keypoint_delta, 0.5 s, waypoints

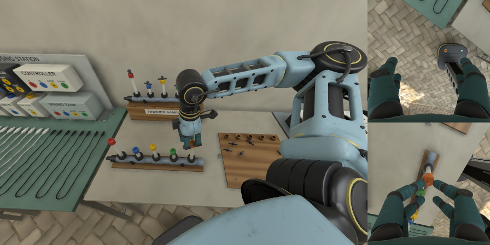R 17 381 262, 0 100 0, 30 0 -95, 14, tips 19 -15 131, 19 16 131, -19 16 131, -19 -16 131. L -462 320 -24, 0 100 0, 87 0 49, 112, tips 19 66 131, 19 -66 131, -19 -66 131, -19 66 131. Base. Head -29 47. Camera 1388, 0 73 68, 100 0 0

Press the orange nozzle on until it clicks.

R500500500504500488496500512t500506500i500493500m500493500r500506500 L500500500 B500500500 E500500
